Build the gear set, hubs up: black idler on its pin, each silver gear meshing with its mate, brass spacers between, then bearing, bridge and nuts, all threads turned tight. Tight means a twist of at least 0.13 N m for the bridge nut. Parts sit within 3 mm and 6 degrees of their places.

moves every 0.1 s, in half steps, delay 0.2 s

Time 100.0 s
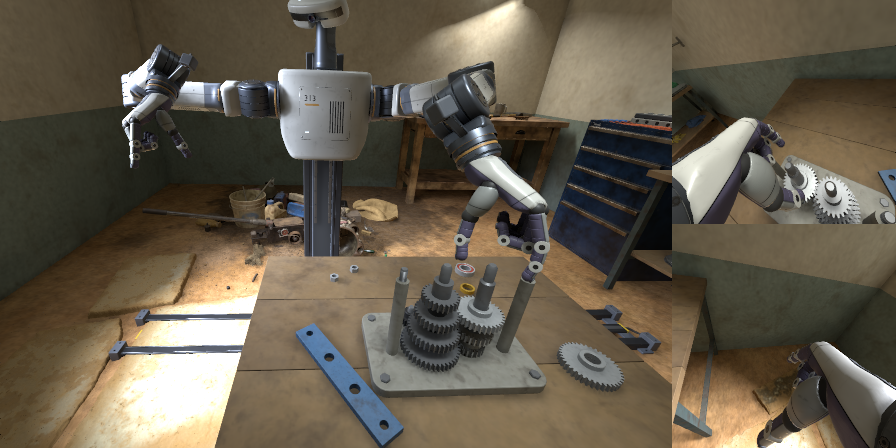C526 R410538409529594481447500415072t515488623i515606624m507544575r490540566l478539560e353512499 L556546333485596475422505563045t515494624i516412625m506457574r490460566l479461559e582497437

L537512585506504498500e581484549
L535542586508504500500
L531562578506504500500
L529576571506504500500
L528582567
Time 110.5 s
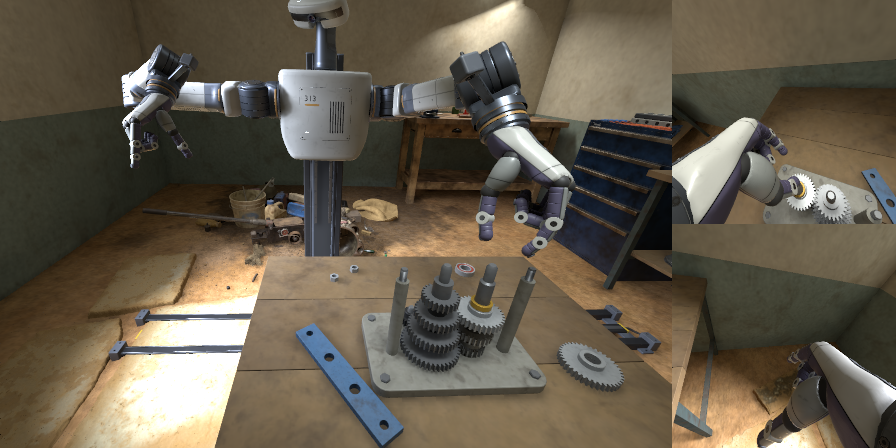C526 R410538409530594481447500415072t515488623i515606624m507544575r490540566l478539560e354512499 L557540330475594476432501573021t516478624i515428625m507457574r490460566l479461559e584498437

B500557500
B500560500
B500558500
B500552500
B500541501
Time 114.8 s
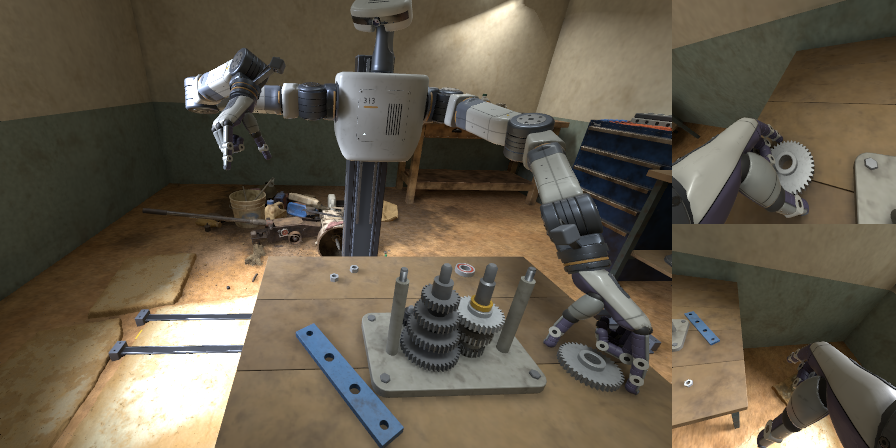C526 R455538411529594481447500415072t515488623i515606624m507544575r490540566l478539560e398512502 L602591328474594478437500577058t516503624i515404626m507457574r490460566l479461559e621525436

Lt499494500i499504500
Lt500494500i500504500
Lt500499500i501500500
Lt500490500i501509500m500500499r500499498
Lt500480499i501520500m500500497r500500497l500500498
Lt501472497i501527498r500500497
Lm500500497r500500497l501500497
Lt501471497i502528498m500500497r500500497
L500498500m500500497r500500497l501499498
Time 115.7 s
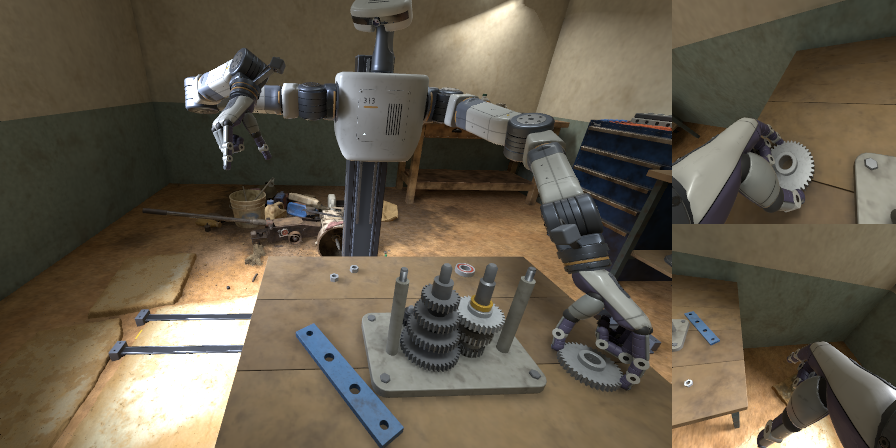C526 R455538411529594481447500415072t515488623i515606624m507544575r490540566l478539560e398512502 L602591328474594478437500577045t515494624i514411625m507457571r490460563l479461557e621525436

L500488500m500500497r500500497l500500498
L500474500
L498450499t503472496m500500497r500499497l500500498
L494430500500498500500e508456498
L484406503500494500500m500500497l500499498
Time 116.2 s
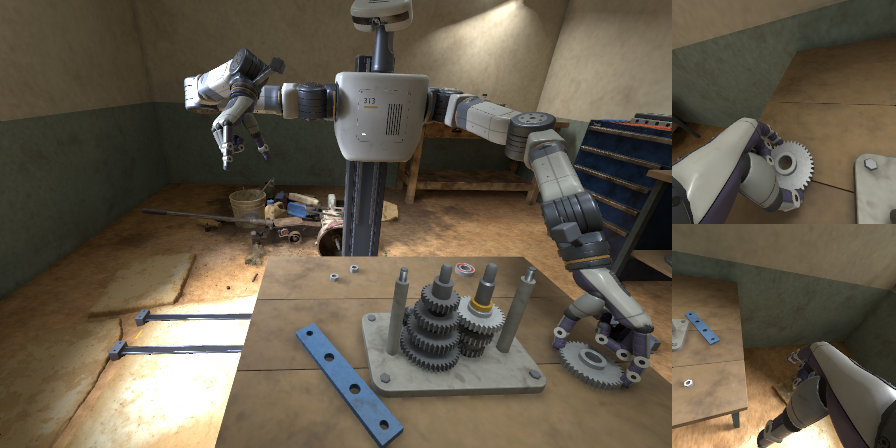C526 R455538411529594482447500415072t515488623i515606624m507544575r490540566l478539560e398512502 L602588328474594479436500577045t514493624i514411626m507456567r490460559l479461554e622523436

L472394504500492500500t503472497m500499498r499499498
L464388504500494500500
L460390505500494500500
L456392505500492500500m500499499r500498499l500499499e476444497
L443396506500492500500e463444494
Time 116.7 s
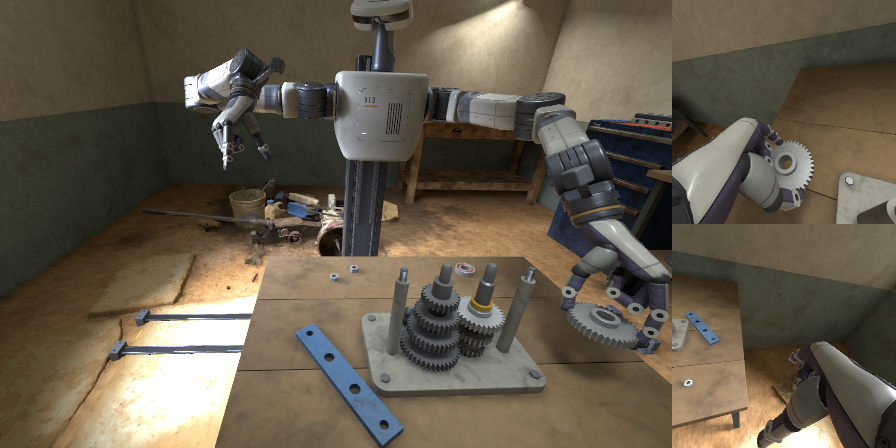C526 R455538411529594482447500415072t515488623i515606624m507544575r490540566l478539560e398512502 L596564329475594477433500574045t515493624i514411626m507456563r490459556l479460552e622509436

L429412506500492500500e450456492
L411430509500492500500e436464489
L399456511500492500500e426476488
L393478510500492500500e418490490
L395492510500492500500e412498492
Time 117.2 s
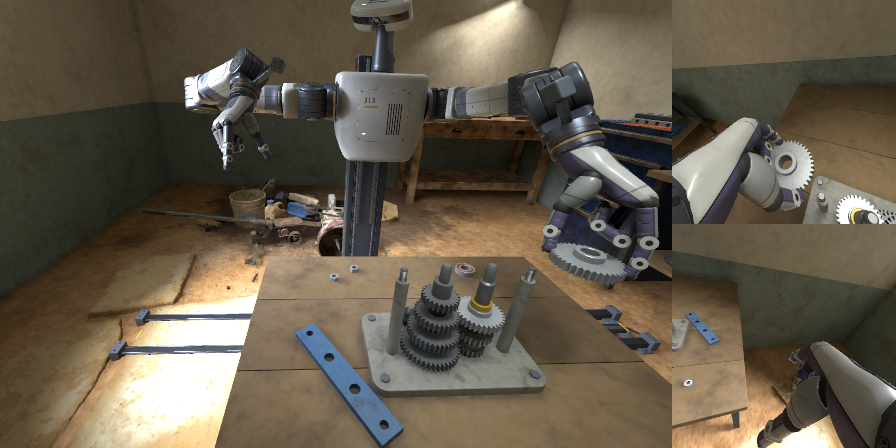C526 R455538411529594482447500415072t515488623i515606624m507544575r490540566l478539560e398512502 L581544330476594475428500569046t515493625i514411626m507455562r490457556l478459551e612499434

L405502509500492500500
L436516508
L468526505e478526496
L494520502
hold
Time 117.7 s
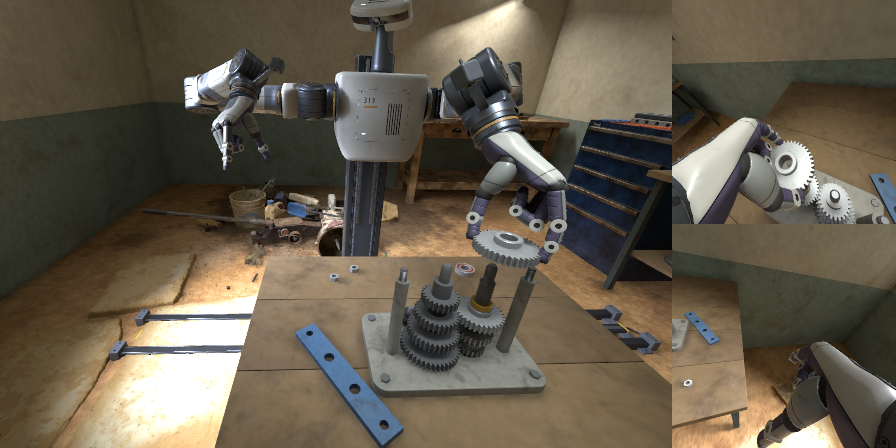C526 R455538411529594482447500415072t515488623i515606624m507544575r490540566l478539560e398512502 L557544332478594474424500565046t515493625i514411626m507455562r490457556l478459551e592501433

hold
hold
hold
hold
L502512499
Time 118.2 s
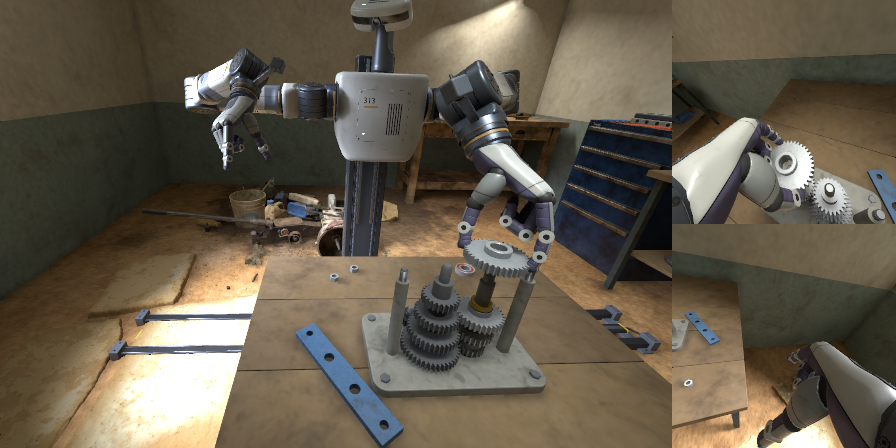C526 R455538411529594481447500415072t515488623i515606624m507544575r490540566l478539560e398512502 L556546332478594474424500565046t515493625i514411626m507455562r490457556l478459551e592502432

L500528500e503524497
L500538500e503534495
L500536500e503528497
L501530502e504514499
L501526502
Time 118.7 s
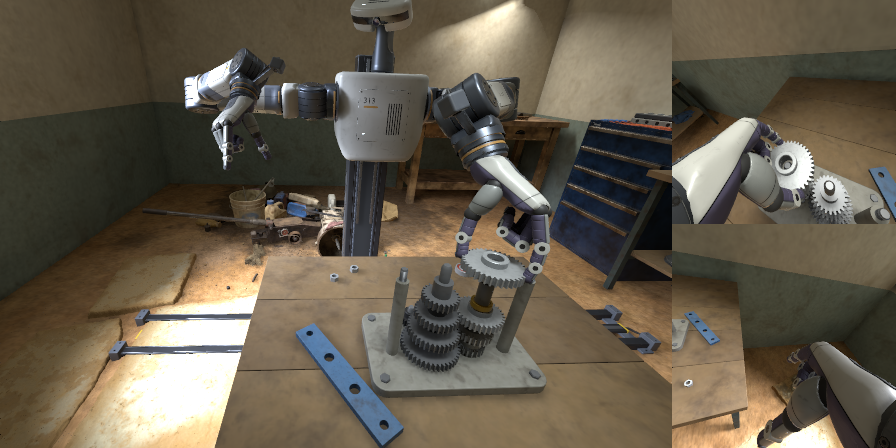C526 R455538411529594481447500415072t515488623i515606624m507544575r490540566l478539560e398512502 L556551332478594474424500565046t515493625i514411626m507455562r490457556l478459551e593506432

L501530502
L500536500
L500530500
L500522500
L500510500
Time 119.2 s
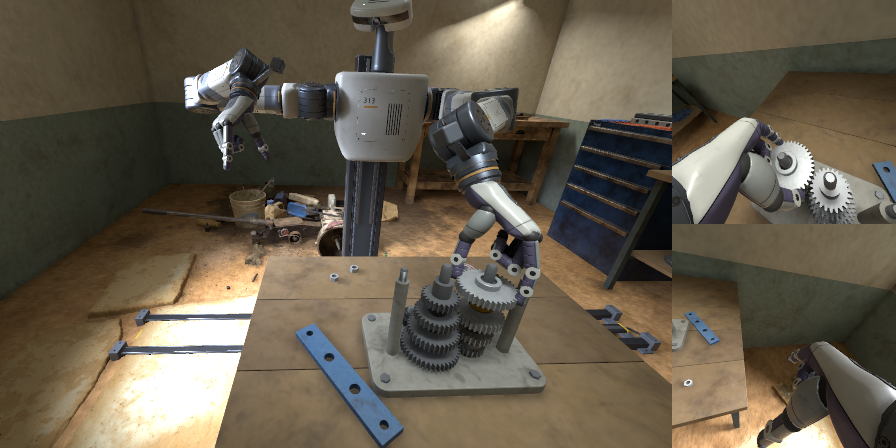C526 R455538411529594481447500415072t515488623i515606624m507544575r490540566l478539560e398512502 L556559332478594474424500565046t515494625i514411626m507455562r490457556l478459551e593511432

hold
hold
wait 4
Lt501471496i503528497
hold
L500500500t501474497i502525498
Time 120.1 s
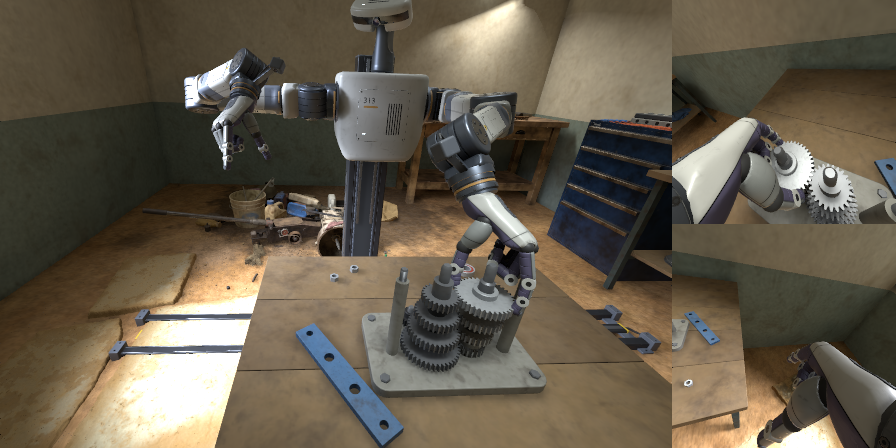C526 R455538411529594481447500415072t515488623i515606624m507544575r490540566l478539560e398512502 L556562332478594474424500565046t515494625i514411626m507455562r490457556l478459551e593512432

Lt501488500i500511500
Lt501500500i499499500
Lt501503500i500497500
Lt501504500i500496500
Lt500503500
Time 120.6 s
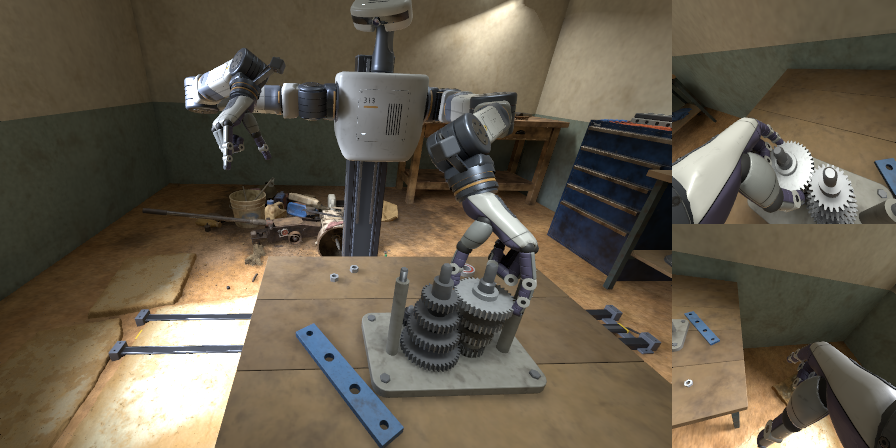C526 R455538411529594481447500415072t515488623i515606624m507544575r490540566l478539560e398512502 L556562332478594474424500565048t515495624i514409626m507455562r490457556l478459551e593512432

Lt500504500i500499500m500501502r500501501l500501501
L500492500m500501505r500501502l501502503
L500480500m500501506r500502506l501501505
L500464500m500500506r500501504l500501503
L500450500m500500506r500503504l500500502
L501438502m500501505r500502503l500500502
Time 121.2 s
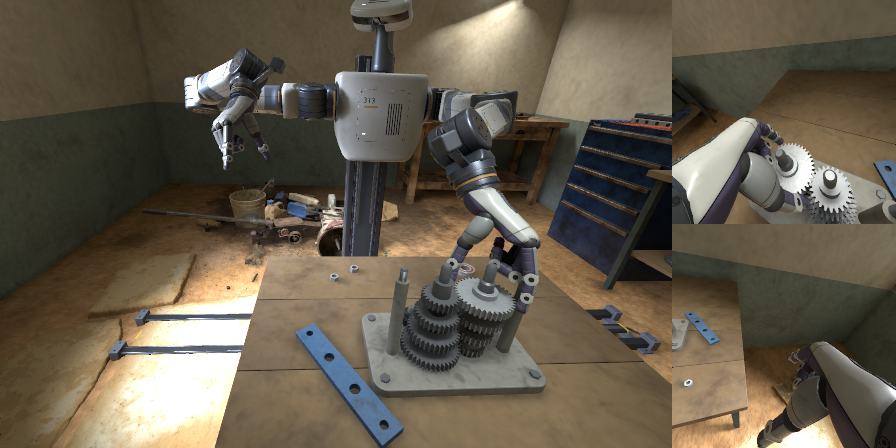C526 R455538411529594481447500415072t515488623i515606624m507544575r490540566l478539560e398512502 L556560332478594474424500565055t515501624i514407626m507456568r490459560l479460555e593512432

L501430502r500501503
L507436519500502500500e530460502
L517450543499504498500t500499500r500500502l500500502e573460508
L531482570499506498500r500499502e607470511
L536514587500506500500e618486518
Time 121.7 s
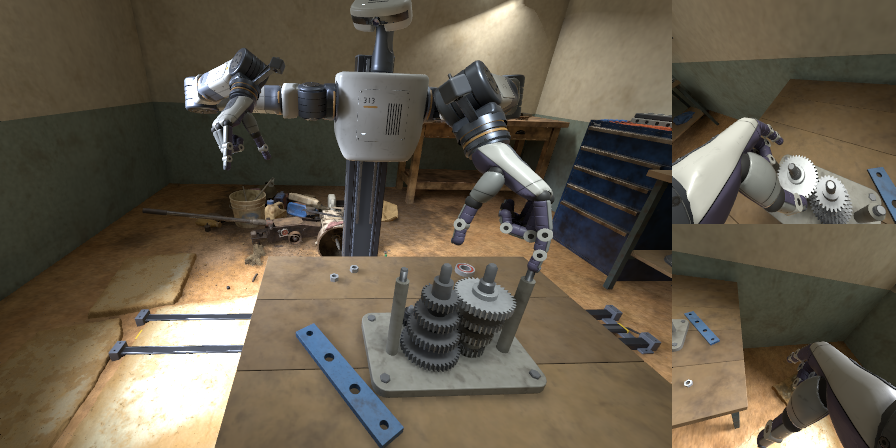C526 R455538411530594481447500415072t515488623i515606624m507544575r490540566l478539560e398512502 L557544335478594474424500565054t515501624i514407626m507457574r490461564l478460557e595504432

L537540591502506501500l501500501e611498524
L534552590
L533558586502504499500
L533562584502504499500
L533564586502504499500
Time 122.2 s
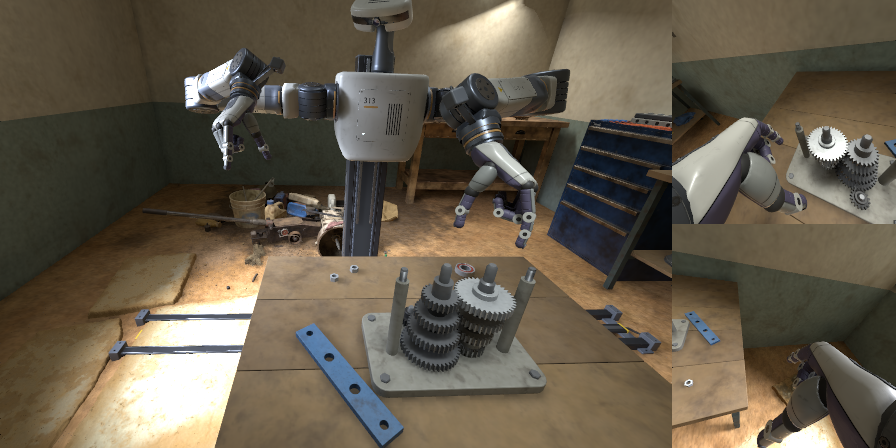C526 R455538411530594481447500415072t515488623i515606624m507544575r490540566l478539560e398512502 L566551358477594474427501569053t515500624i514407626m507457574r490460566l479461559e626501438

L533562586502504501500e565518531
L533562584501506502500
L532562582500506500500
L531560578502504499500
L526556569502504499500
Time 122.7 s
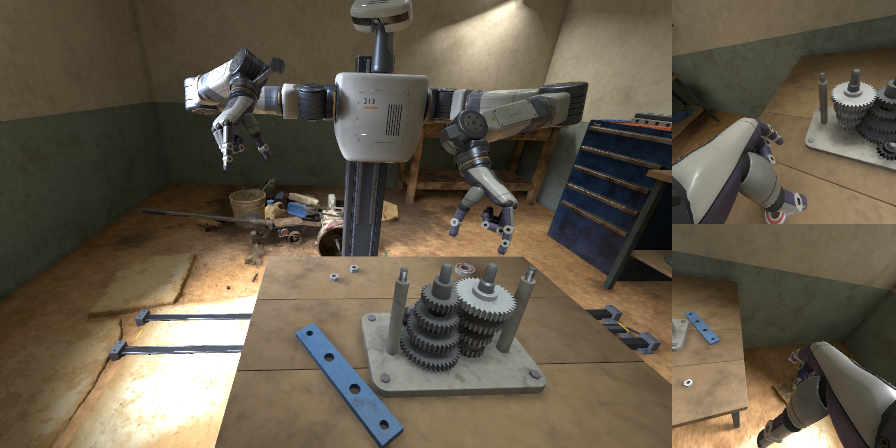C526 R455538412529594481447500415072t515488623i515606624m507544575r490540566l478539560e399512502 L575567380476594476430501572053t515500624i514407626m507457574r490460566l479461559e642508446

L519550551e528522519
Re500496500 L511546530e513516509
L503528512
L501514504
hold
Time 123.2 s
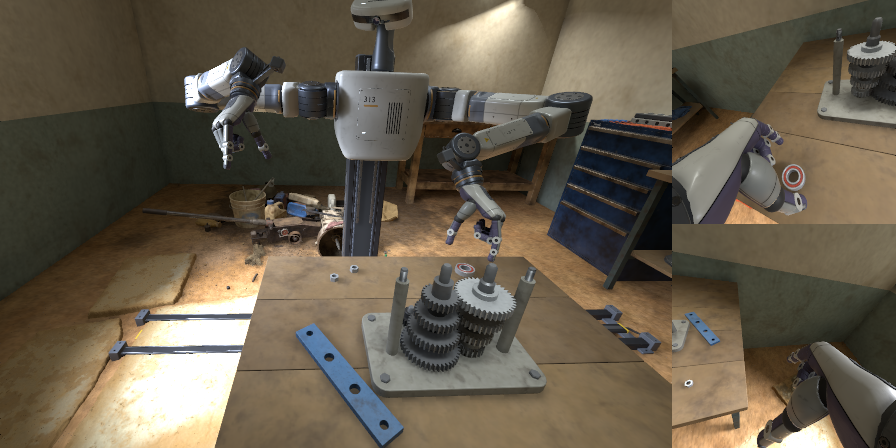C526 R455538412529594481447500415072t515488623i515606624m507544575r490540566l478539560e398511502 L579579391475594477432500573053t515500624i514407626m507457574r490460566l479461559e648512450

hold
L502516499t500498500i501501500
L502532499t500488500i501511500
L502542499t500489500i500511500
L502538499t500497500i500502500
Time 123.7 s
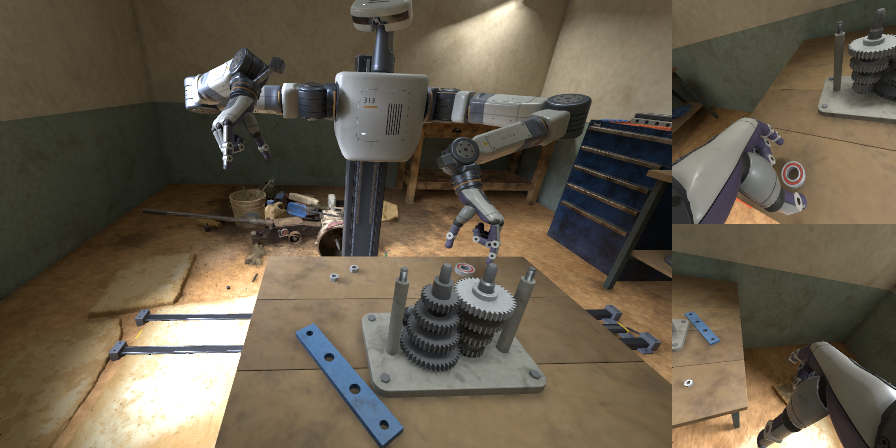C526 R455538412529594481447500415072t515488623i515606624m507544575r490540566l478539560e398512502 L579582391475594477432500573048t515496625i515410626m507457574r490460566l479461559e648515450

L500534500t500488499i500511499m500500498r500500498l500500499
L500530500t500497500i500504500m500499500r499500500l500501500
L500518500t500486499i501515499m500500499r500500498l500500499e495506497
L500508500t500504500i500496500m500500502r500500501l500500501e498500499
Le498498499
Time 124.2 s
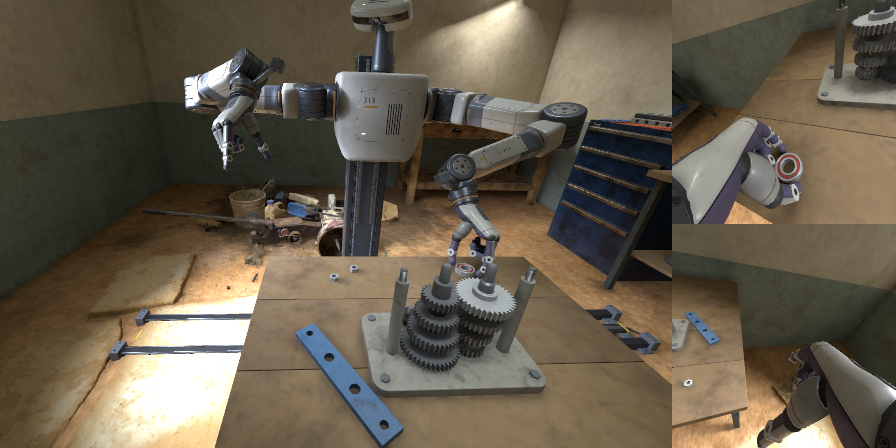C526 R455538411529594481447500415072t515488623i515606624m507544575r490540566l478539560e398512502 L579590391475594477432500573029t515484624i515424625m507456573r490460565l479461559e647519449

Lt500509500
Lt499506500
Lt499504500
Lt499495500i500505500
hold
Li500505500
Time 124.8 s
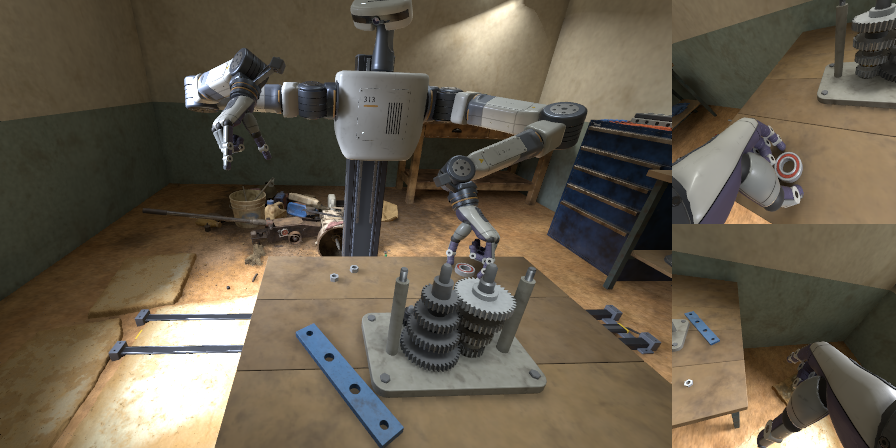C526 R455538412529594481447500415072t515488623i515606624m507544575r490540566l478539560e398511502 L579591391475594477432500573037t515489624i515418625m507457575r490460566l479461560e647519449

Lt500495500i500505500
Li500505500
Lt500496500i500505500
Lt500496500i500505500
Lt500496500i500505500
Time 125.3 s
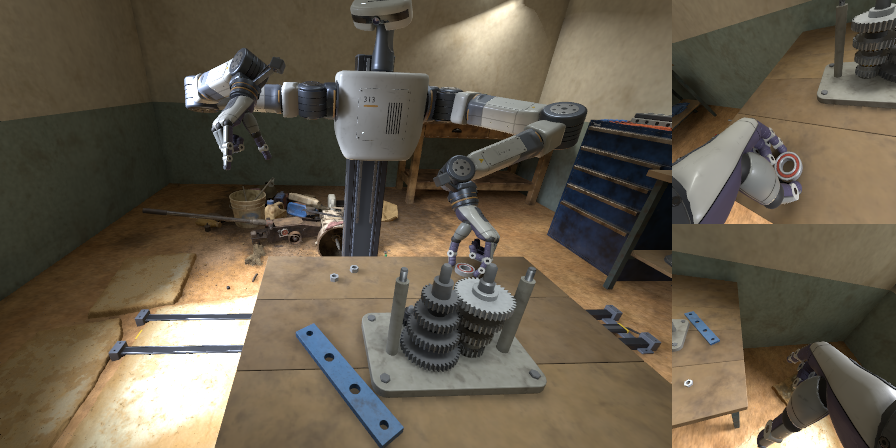C526 R455538412529594481447500415072t515488623i515606624m507544575r490540566l478539560e398511502 L579590391475594477432500573026t515483624i515427625m507457575r490460566l479461560e647519449

Lt500499500i500501500
Lt500495499i501505499m500500499r500500499l500500499
Lt500490498i501509498m500500497r500500497l500500497
Lt500488498i501511497l501500497
Lm500500497r500500497
Lt500491499i501508499m500500497r500500497l501499498
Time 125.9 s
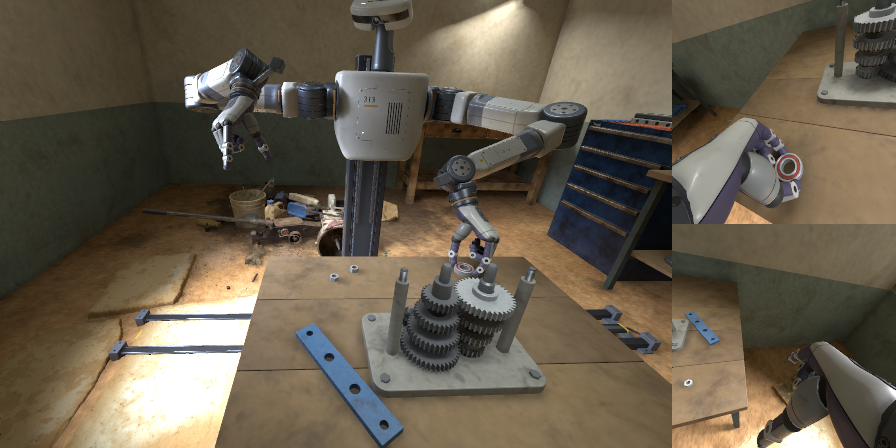C526 R455538412529594481447500415072t515488623i515606624m507544575r490540566l478539560e398511502 L579590391475594477432500573023t516481624i515430625m507457573r490460564l478461558e647519449

L500498500t500494499i501505499m500500497l500500498
L500488500m500500497r500500497l500500498
L499474498m500500497r500499498l500499498
L498454492500498500500m500499498l500499499
L493438483500494500500e493464492
L481432456500492500500t500493499i500507499r500499500
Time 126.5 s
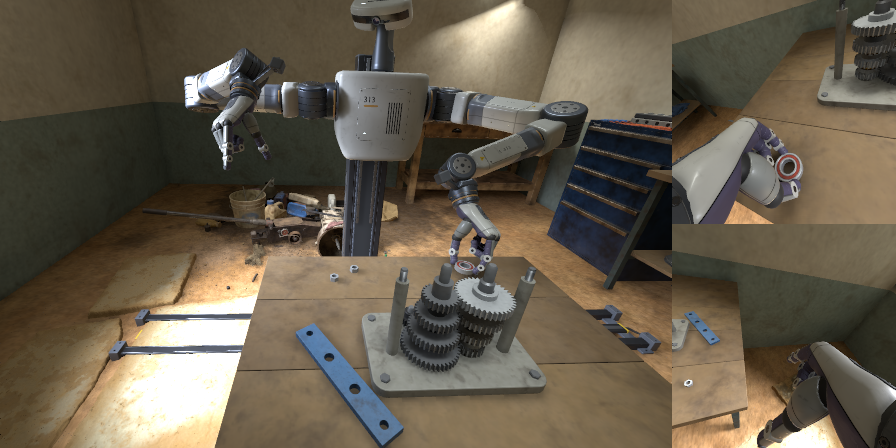C526 R455538411529594481447500415072t515488623i515606624m507544575r490540566l478539560e398511502 L579588391475594477432500573023t515481624i515430625m507457567r490460560l479460554e648518450

L471434427500490500500t500492499i500508499m500500499r500499499l500500499
L464434411500490500500t501491499i501509498m500500498r500499498l500499499
L463438409500490500500t501489499i501510498m500500498l500499498e435474463
L464436406500490500500t501488498i502511497m500499498r499499498e427470463
L465436408500488500500i502511498e423474466
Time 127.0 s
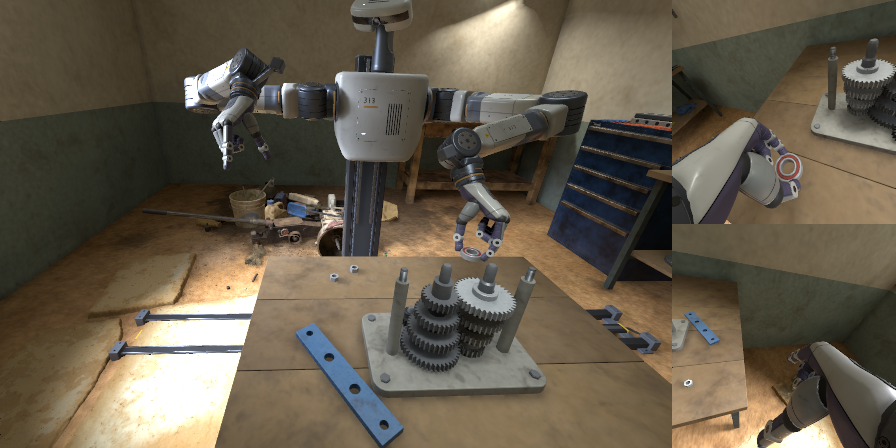C526 R455538411529594481447500415072t515488623i515606624m507544575r490540566l478539560e398512502 L574572378477594475427500568023t515481624i515430625m507456565r490458558l478459553e640511444

L463436409500488500500e416476468
L463436409498488501500m500500499r500499499
L465436408498490501500
L466436410498490499500
L468444420498490499500
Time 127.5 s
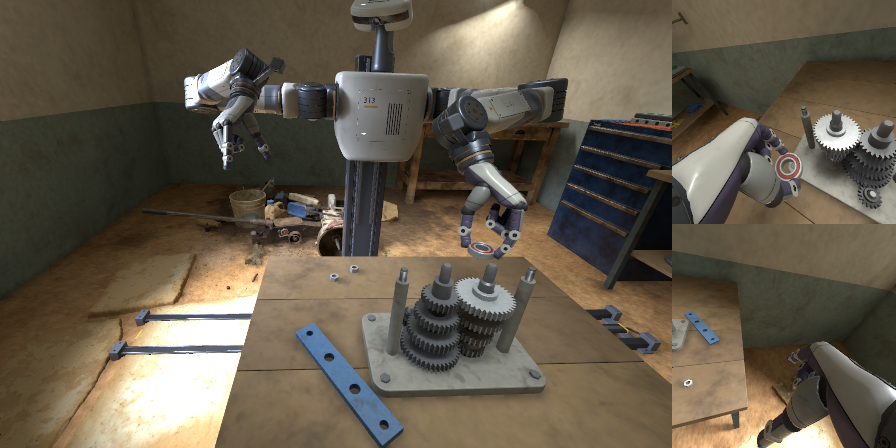C526 R455538411529594482447500415072t515488623i515606624m507544575r490540566l478539560e398512502 L565556354479594474420499561023t515480624i516430626m507455563r490457556l478458551e619504435

L473452429498490499500
L479472443498492501500
L487500462
L494516479
L499512490498498499500
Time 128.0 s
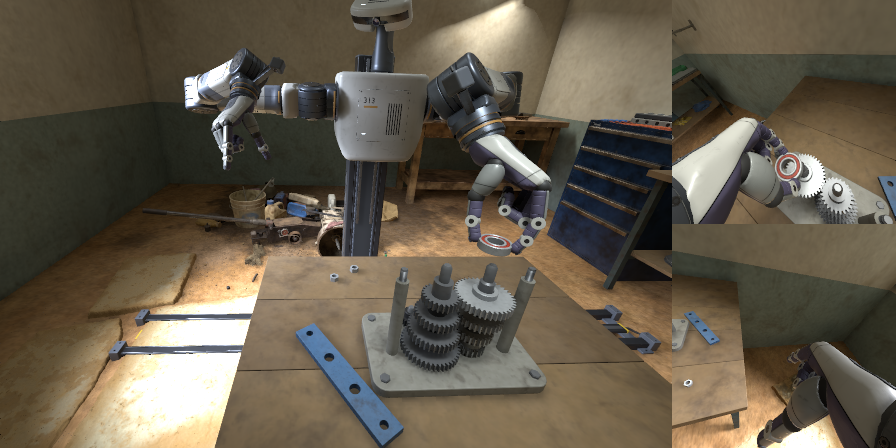C526 R455538411529594481447500415072t515488623i515606624m507544575r490540566l478539560e398512502 L557543334481594472416499554023t515480624i516430626m507455563r490457556l478458551e587504432

hold
hold
hold
hold
L504514499
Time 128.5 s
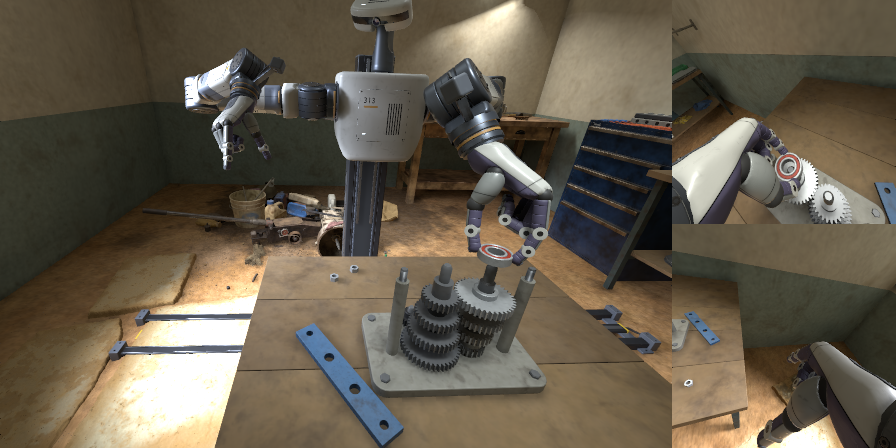C526 R455538411529594481447500415072t515488623i515606624m507544575r490540566l478539560e398512502 L556545332482594471415500553023t515480624i516430626m507455563r490457556l478458551e585505433

L505528496
L503538497
L502538499
L500532500t502489498i501512497
L500528500
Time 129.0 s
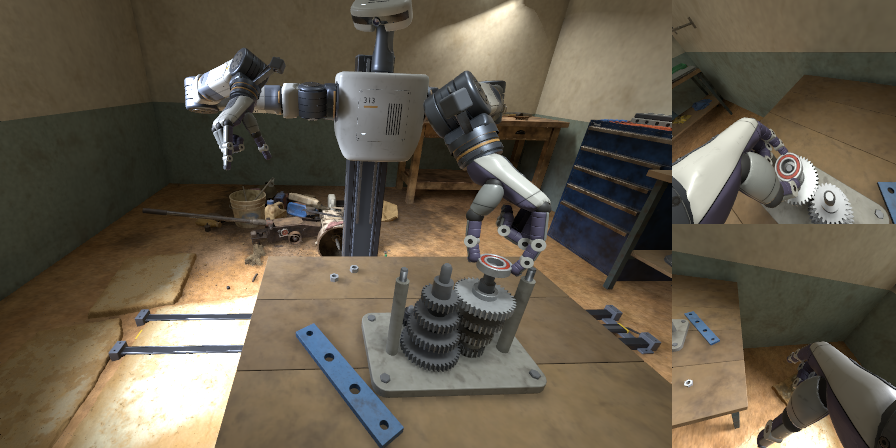C526 R455538411529594481447500415072t515488623i515606624m507544575r490540566l478539560e398512502 L557550332482594471415500553023t515480624i516430626m507455563r490457556l478458551e585507432

L500522500t502490499i501510498
L500520500t501491499i501508498
L500512500t500495499i500505499m500500501
L500504500m500501502r500501502l501501501
Lm500501503l501501502
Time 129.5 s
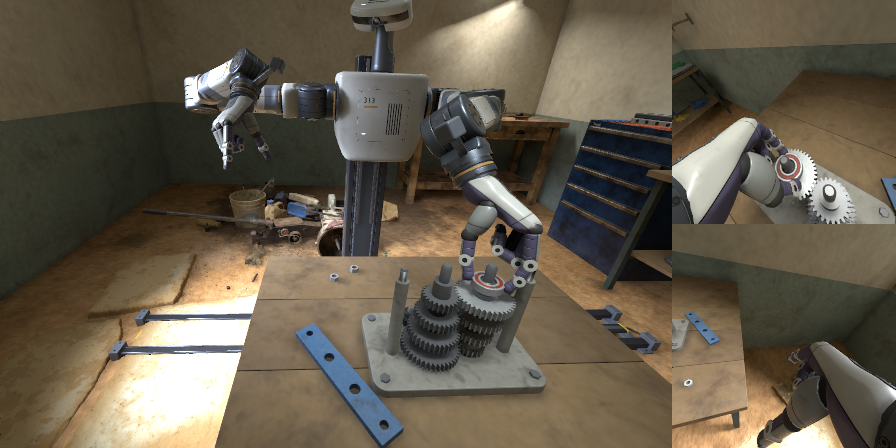C526 R455538411529594481447500415072t515488623i515606624m507544575r490540566l478539560e398512502 L557557332482594471415500553024t516481624i515430625m507455563r490457556l478458551e586511432

Lr500501502
hold
hold
Lt500495500i501504500m500500501
Lt500498500i500501500m500500501
Lt500501500i500499500m500500499
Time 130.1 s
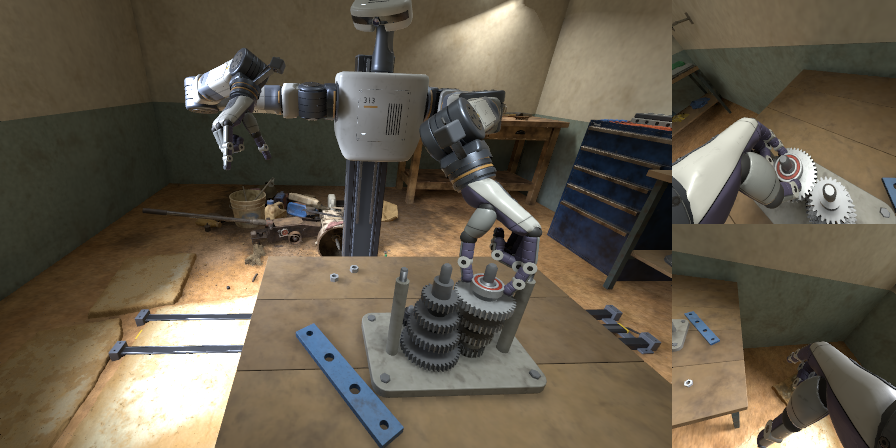C526 R455538412529594481447500415072t515488623i515606624m507544575r490540566l478539560e398512502 L557557332482594471415500553024t516482624i515430625m507456566r490458559l479459553e586511432

Lt500503500i500497500m500500499
Lt500505500i500495500
Li500496500
Lt500501500i500496500m500500504r500500502l500500502
Lt499499500i500497500m500500506l500500503
L500498500m500500506l500500503
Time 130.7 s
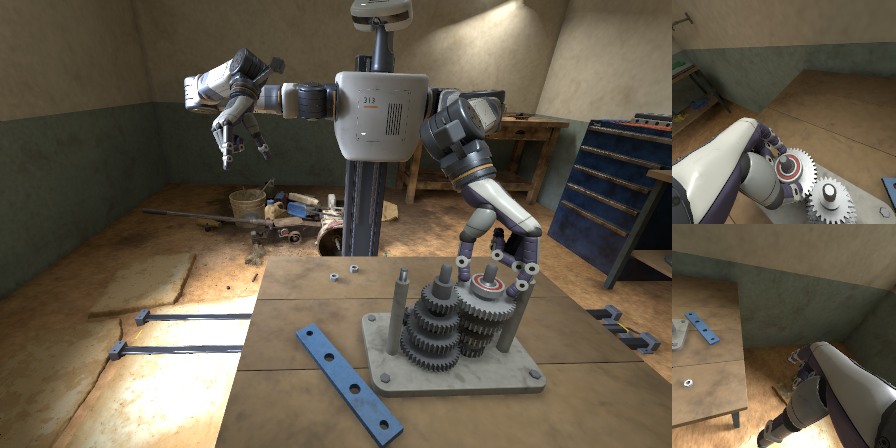C526 R455538411529594481447500415072t515488623i515606624m507544575r490540566l478539560e398512502 L557557332482594471415500553031t516486624i515425626m507456566r490458559l479459553e586511432

L500488500m499500504r500500502
L500476500m499500503l500500502
L500460500r500500502e494472500
L499446502m500500501r500500502
L493434510r500500502l500500501
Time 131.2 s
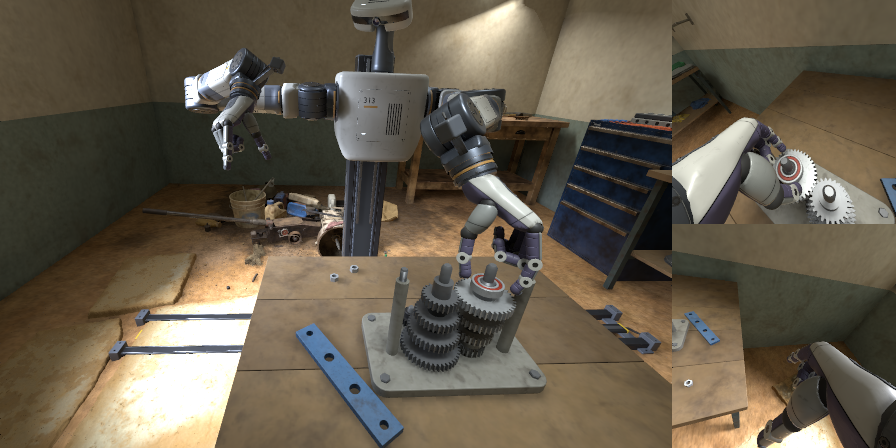C526 R455538411529594481447500415072t515488623i515606624m507544575r490540566l478539560e398512502 L557554332482594471415500553031t515485624i515422626m506456574r490458562l478460557e586509432

L484434523
L466444547r500501501l501501501
L451460568r500501501
L445472576
L450480571r500501501l500501501e516472504
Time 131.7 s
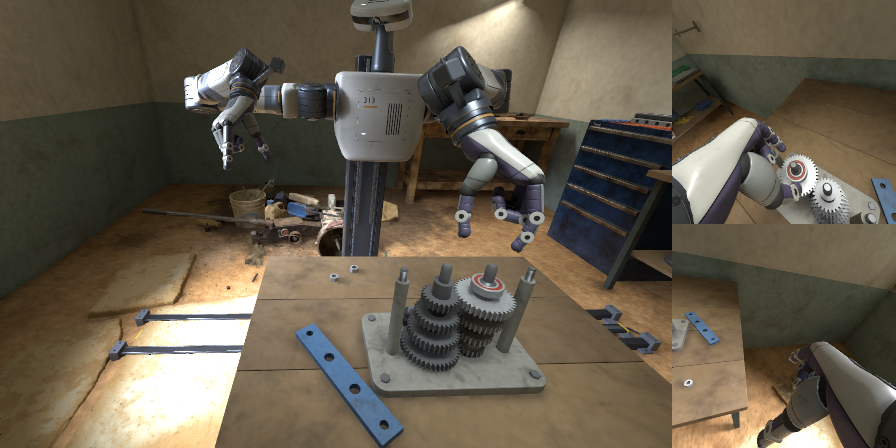C526 R455538411529594481447500415072t515488623i515606624m507544575r490540566l478539560e398512502 L552539339482594471415500553031t515485624i515422626m506456574r490459565l478460559e591499433

L464498548502500501500
L477514529
L489516514
hold
hold
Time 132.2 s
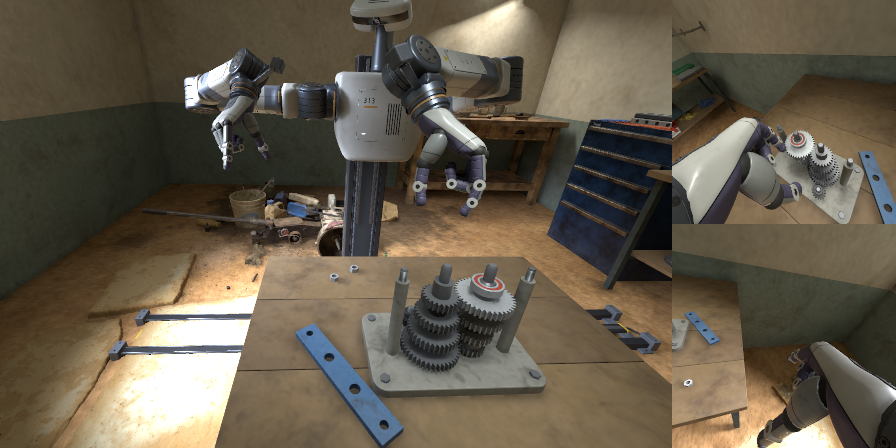C526 R455538412529594481447500415072t515488623i515606624m507544575r490540566l478539560e398512502 L543537352482594471415500553031t515485624i515422626m506456574r490460566l478461560e593496433

hold
Li500499500
Lt500506501i500492501
Lt500516501i500482501
Lt500522499i500477498
Lt500520498i501483497
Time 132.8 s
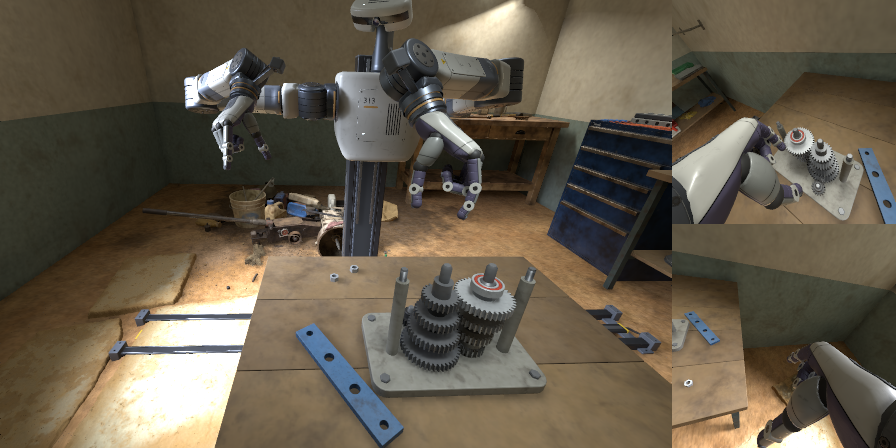C526 R455538411529594481447500415072t515488623i515606624m507544575r490540566l478539560e398512502 L542538352482594472415500553044t515492625i514411627m506456574r490460566l478461560e593497433

hold
hold
hold
hold
L495510510500508500500t500485501i500511501
L489522520500516500500t500483500
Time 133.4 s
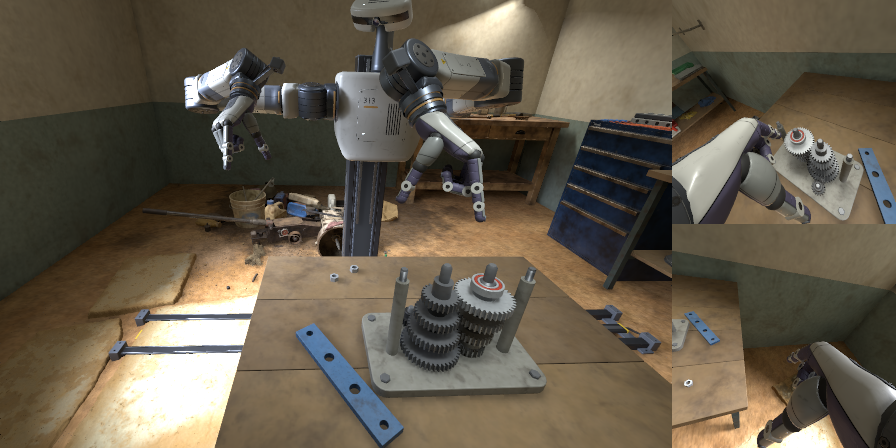C526 R455538411529594481447500415072t515488623i515606624m507544575r490540566l478539560e398512502 L542538352482594472415500553072t515512623i515395624m506456574r490460566l478461560e593497433

L484536530499524498500t500486497i500513499
L478546538501532498500t500490491i500513488
L473552543502536499500t501489484i501514483
L472554546502538499500t501490486i501510485
L472556548500540500500t501489491i501510493e540522501
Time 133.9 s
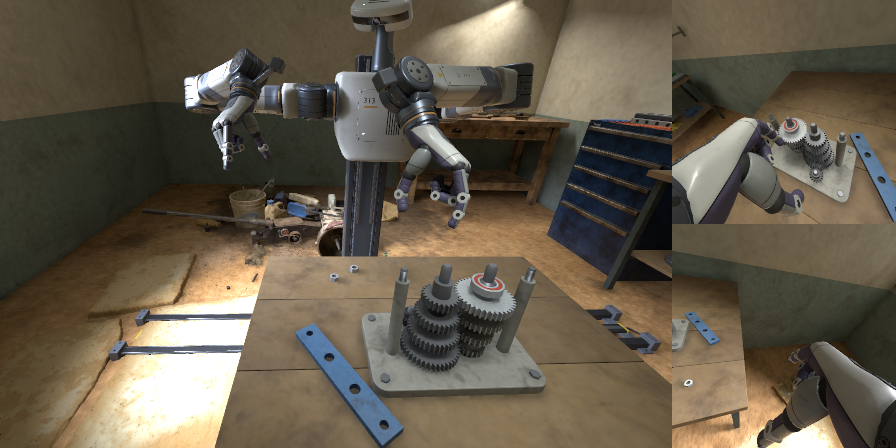C526 R455538411529594481447500415072t515488623i515606624m507544575r490540566l478539560e398512502 L538546359478594476427500568039t515491618i516417618m506456574r490460566l478461560e602500433

L472554546500540500500t501490497i501510499e532518501
L472556546502540499500t500498499i500502500l501500499
L472556546502540499500t500494498i501505498m500500498r500500498l501499498
L470556548502540499500t500499500i500502500m500500501r500500501l500499500
L472556548500538500500m500500501r500500501l500500501
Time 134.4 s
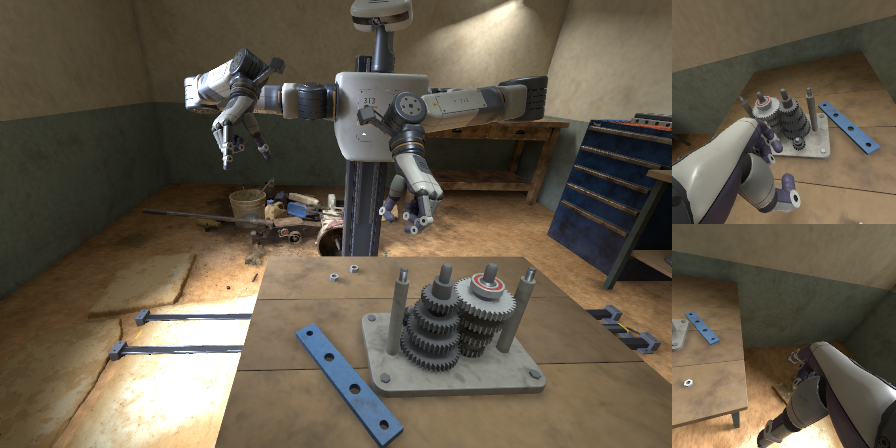C526 R455538412529594481447500415072t515488623i515606624m507544575r490540566l478539560e398512502 L531559370472595484452500588020t517477606i517430608m506456574r490460566l479461560e609505433

L470556546500538500500t500500501i500501500m500500501r500500501l500500501e515524502
L472556546501538498500t500492498i501508497m500500497r500499498l500500498e511524501
L473556543501538498500t500498499i500503499m500500499r500500499l500500499e509524502
L476556538500534500500t500501500i499498501m500500501r500500501l500500501e504526501
L483548526500522500500t500503501i499496502
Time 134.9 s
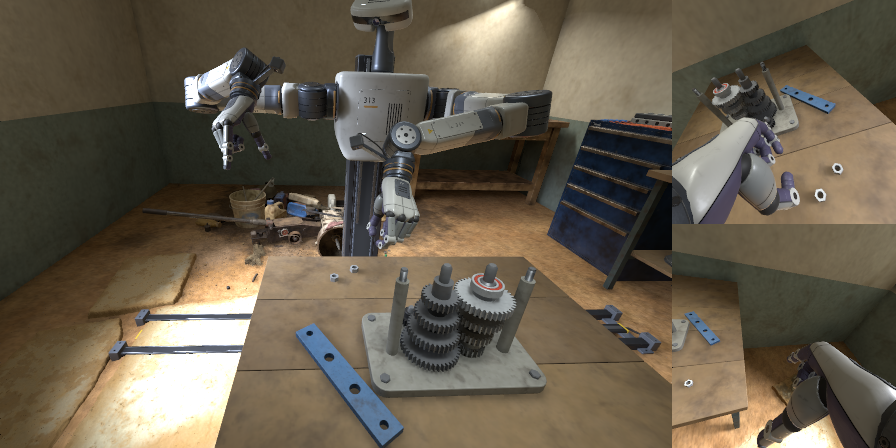C526 R455538411529594481447500415072t515488623i515606624m507544575r490540566l478539560e398512502 L523575384470595496488500599011t517472605i518436606m506456573r490459565l478461559e614513434

L490536515500512500500r500500501
L495520506
hold
hold
L500500500
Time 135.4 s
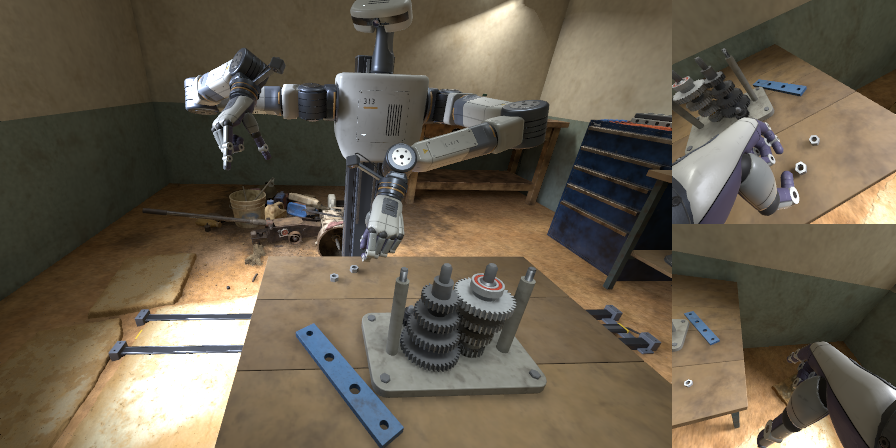C526 R455538411529594481447500415072t515488623i515606624m507544575r490540566l478539560e399513501 L520584389470595500502500600015t517474606i517432608m506456574r490460566l478461560e614517434

hold
L494508500
L482522501502498501500
L475534501502496501500
L479536500500496500500
L487538500
L496536499
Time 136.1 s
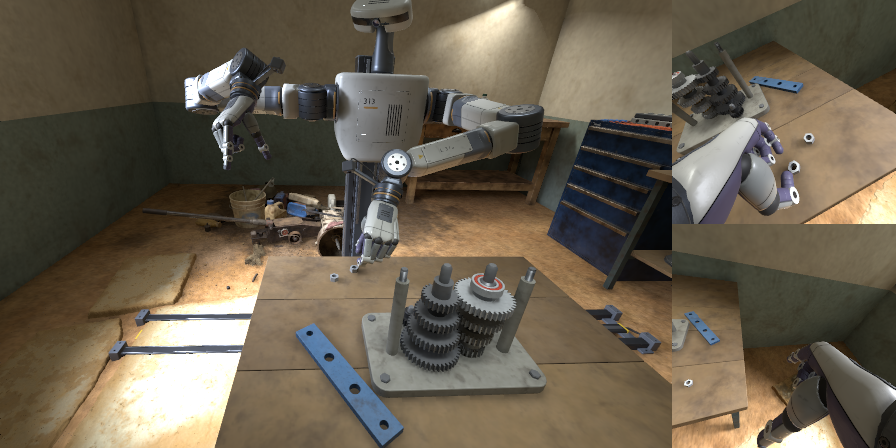C526 R455538411529594481447500415072t515488623i515606624m507544575r490540566l478539560e399513501 L516589389469595501501499600015t517474606i517432608m506456574r490460566l478461560e609522433

L500528500
L500512500
L500504500e496496499
hold
hold
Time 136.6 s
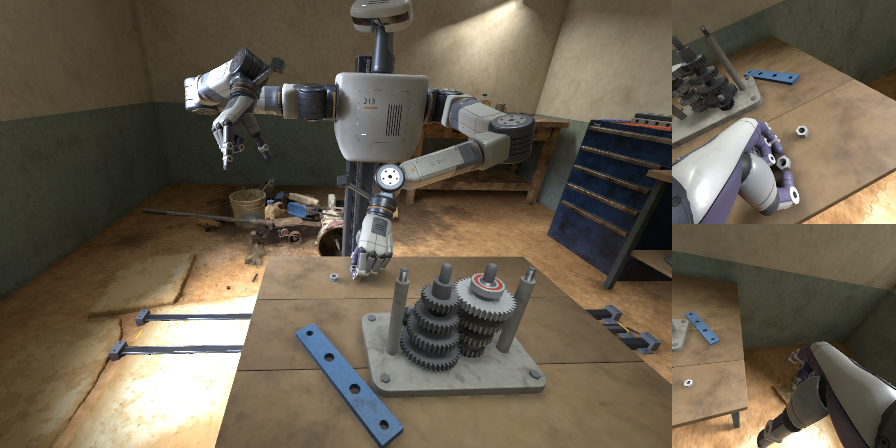C526 R455538411529594481447500415072t515488623i515606624m507544575r490540566l478539560e399512502 L515595389469595500500500600015t517474606i517432608m506456574r490460566l478461560e608525433

hold
hold
Lt501495500i501505500
hold
Li500505500
Li500505500
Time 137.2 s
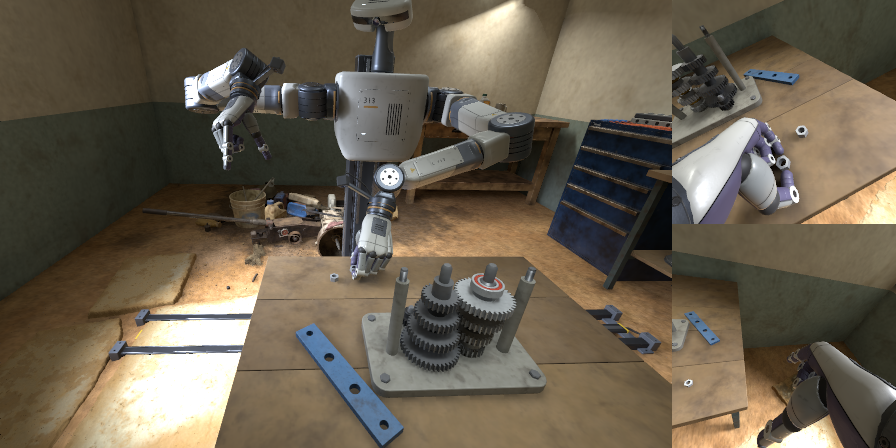C526 R455538412529594481447500415072t515488623i515606624m507544575r490540566l478539560e398512502 L515595389469595500500500600010t518471606i518436608m506456574r490460566l478461560e608525433

Lt500499500i501505500
Lt500498500i501505500
Lt500500499i500501499l501500499
Lt500498498i500502498m500500498r500500498l501500498
Lt500495498i500504497m500500497r500500497l501500497
